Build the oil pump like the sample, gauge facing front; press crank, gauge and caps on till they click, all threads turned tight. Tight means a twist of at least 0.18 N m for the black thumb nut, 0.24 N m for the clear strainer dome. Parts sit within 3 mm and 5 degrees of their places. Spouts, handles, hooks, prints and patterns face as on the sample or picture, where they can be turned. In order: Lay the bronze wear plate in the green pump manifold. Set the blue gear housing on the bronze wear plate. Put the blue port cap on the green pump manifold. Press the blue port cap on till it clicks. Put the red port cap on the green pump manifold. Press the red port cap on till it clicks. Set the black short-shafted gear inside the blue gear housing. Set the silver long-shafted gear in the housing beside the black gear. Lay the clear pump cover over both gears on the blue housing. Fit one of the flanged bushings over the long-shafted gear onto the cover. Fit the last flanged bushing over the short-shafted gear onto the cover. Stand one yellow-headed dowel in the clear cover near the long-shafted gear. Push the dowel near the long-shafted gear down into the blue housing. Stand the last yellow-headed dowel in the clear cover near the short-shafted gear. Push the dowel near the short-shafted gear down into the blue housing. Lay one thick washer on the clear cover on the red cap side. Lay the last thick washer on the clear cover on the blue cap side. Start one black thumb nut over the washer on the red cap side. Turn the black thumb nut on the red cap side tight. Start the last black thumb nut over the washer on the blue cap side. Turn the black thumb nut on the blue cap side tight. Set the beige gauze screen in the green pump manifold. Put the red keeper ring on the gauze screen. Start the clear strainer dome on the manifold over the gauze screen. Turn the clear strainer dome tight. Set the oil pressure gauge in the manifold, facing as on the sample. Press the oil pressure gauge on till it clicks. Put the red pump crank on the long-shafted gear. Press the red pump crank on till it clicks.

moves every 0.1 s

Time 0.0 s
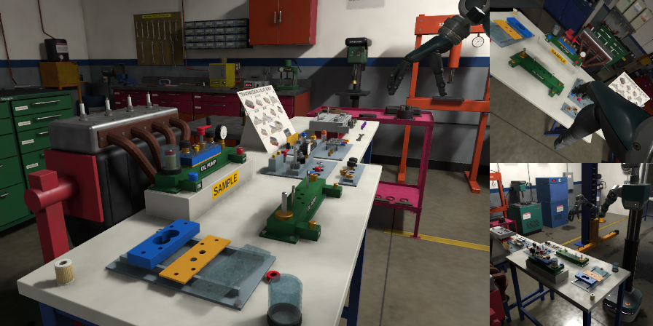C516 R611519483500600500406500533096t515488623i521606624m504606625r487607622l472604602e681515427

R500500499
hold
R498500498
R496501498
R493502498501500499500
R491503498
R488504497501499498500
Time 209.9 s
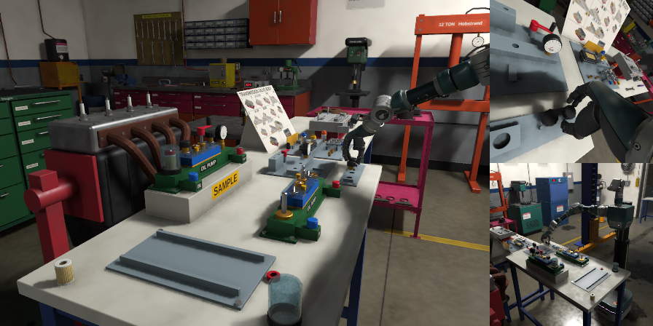C516 R600588566500600500457500590039t515520624i523573626m506574625r490540566l478539560e667502495

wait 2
R500499498t500505500i500494500m500496500
hold
R499499499i500494500m500496500
Rt500504500i500494499m500496500
R500499498i500494499m500496500
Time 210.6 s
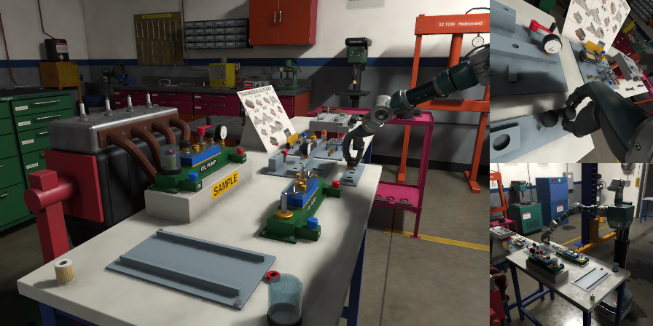C516 R599588567500600500457500590028t515525624i523566625m506569625r490540566l478539560e666503495

Rt500503500i500495500m500496500
Rt500499500i500501500m500496500
Rm500496500
Rt500503500i500498500m500499500l501500499
Rt501511498i500494499m500498499r500501499l501500498
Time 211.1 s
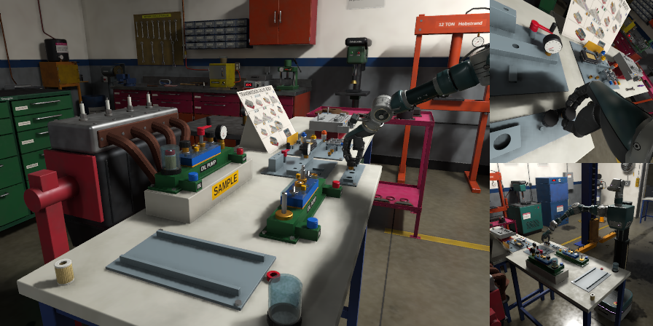C516 R599588566500600500457500590025t515524624i524564625m506565625r490540566l479539560e667502495

Rt501512498r500500497l501500497
Rt500509498m500497499
R500495498t500510497i499495498m500495498r500500497l501500497
R500486498t501511497i498494498r500500497
R497475494500499500500m500494498r500500497l500500498
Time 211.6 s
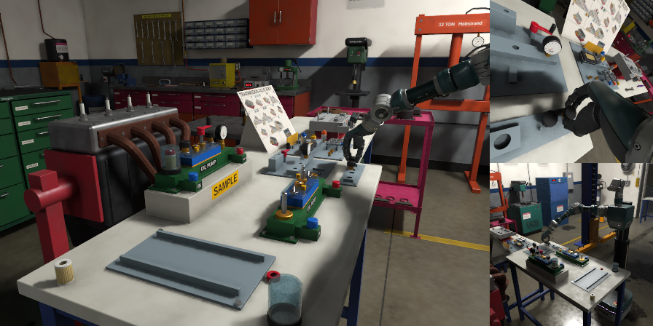C516 R599586566501600500456500590022t515527624i524563625m506565625r490540562l479539556e668502495

R492466486500498500500t502512497i499493498r500500497l500500498
R484466474500497500500t502513497m500494498r500500497l500500498
R476474463500497500500
R470484456i499492498m500493497r500501498l500501498
R468490454500498500500t501515496i498491498
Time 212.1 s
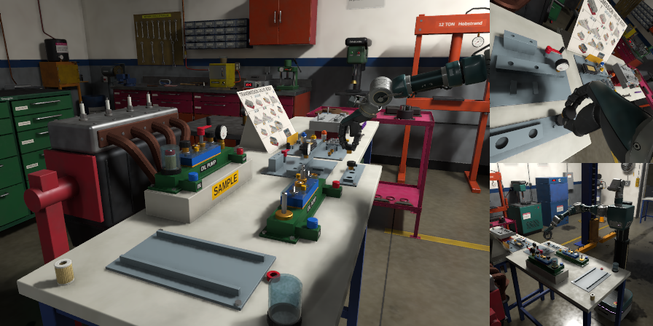C516 R590572553500600500453500588022t515527624i524563625m506565625r491540558l479540553e672502493

R468492453499497500500t502517495m500492497
R469492453499497500500i498491497r499501499l500501499
R470492453500497500500
R469492453
R469492453500498500500r500502499l500501499
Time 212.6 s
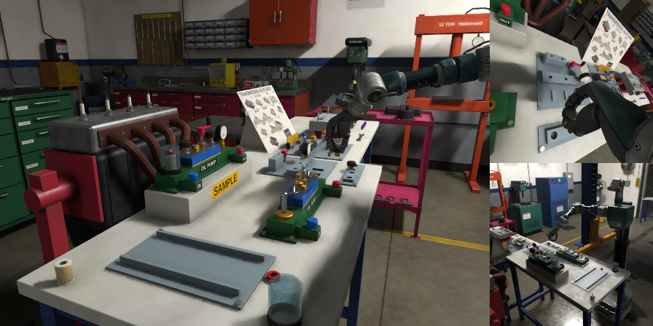C516 R574568529500600500449500586021t515528624i524562625m506565625r490541557l478541552e667501495

R468492453499497500500
R468492454499497500500e473497509
R469492454500497500500
R469492453500497500500
R469492453
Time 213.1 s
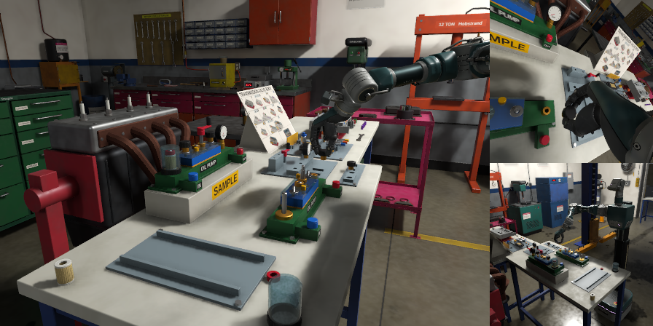C516 R557564505500600500445500584021t515528624i524562625m506565625r490543556l478542551e651501500

R471492456500498500500
R474494461500498500500
R481499469500498500500
R488505480499498500500
R495507490
